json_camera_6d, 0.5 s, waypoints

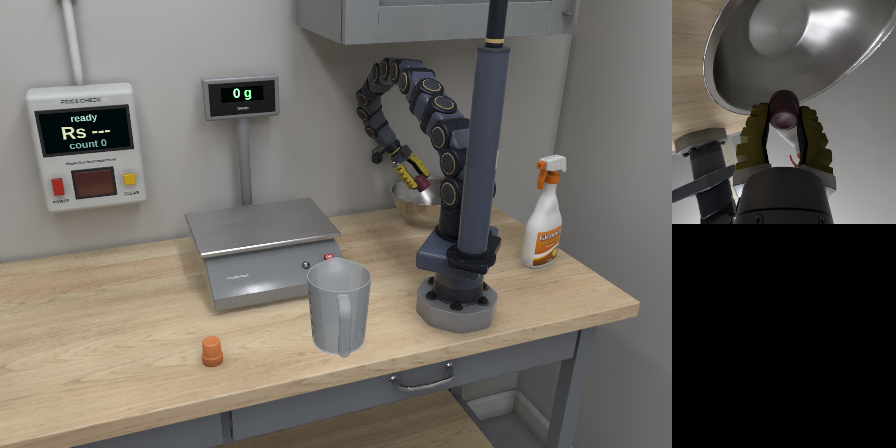R 216 -122 1674, 63 76 15, 69 -64 35, 29. Camera 721, 1 -91 -42
{"arm": {"position": [0.216, -0.122, 1.674], "rotation": [-0.361, 0.113, 0.925, 0.685, -0.641, 0.346], "gripper": 0.029}}

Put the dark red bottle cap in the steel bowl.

{"arm": {"position": [0.231, -0.092, 1.716], "rotation": [-0.391, -0.088, 0.916, 0.856, -0.401, 0.327], "gripper": 0.006}}
